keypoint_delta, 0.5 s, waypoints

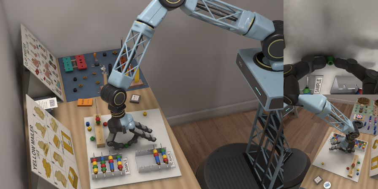R -67 1209 1113, 17 98 -9, 94 -13 32, 15, tips 0 -22 158, 30 124 157, 0 17 160, -30 121 160. Camera 1228, 0 63 77, 100 0 0

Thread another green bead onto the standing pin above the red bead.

R500488500514498505486502495t500503499i500485512m500494497r500488508
